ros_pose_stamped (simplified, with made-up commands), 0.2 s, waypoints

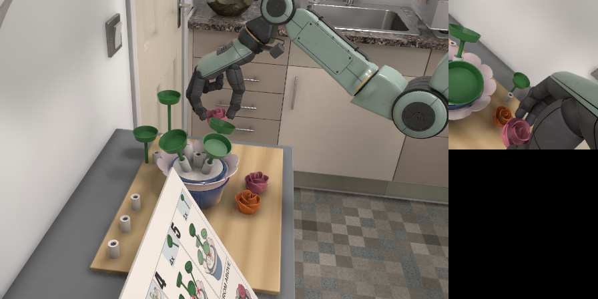R 670 -27 136, 0 1 -100, 93 36 0, 41, tips 20 23 149, 31 84 150, 8 83 150, -13 50 72. Camera 359 838 603, 27 -81 -52, -94 -34 5
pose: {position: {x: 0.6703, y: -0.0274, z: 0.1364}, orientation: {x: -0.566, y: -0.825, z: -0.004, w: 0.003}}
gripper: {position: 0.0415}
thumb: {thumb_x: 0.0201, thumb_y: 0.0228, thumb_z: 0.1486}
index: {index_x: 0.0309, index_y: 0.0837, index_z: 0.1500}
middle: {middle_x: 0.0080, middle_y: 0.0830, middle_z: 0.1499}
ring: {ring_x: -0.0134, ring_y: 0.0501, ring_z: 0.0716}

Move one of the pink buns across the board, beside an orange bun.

pose: {position: {x: 0.6724, y: -0.0450, z: 0.1029}, orientation: {x: -0.621, y: -0.784, z: -0.001, w: 0.000}}
gripper: {position: 0.0267}
thumb: {thumb_x: 0.0203, thumb_y: 0.0281, thumb_z: 0.1479}
index: {index_x: 0.0307, index_y: 0.0827, index_z: 0.1493}
middle: {middle_x: 0.0079, middle_y: 0.0798, middle_z: 0.1490}
ring: {ring_x: -0.0134, ring_y: 0.0494, ring_z: 0.0722}
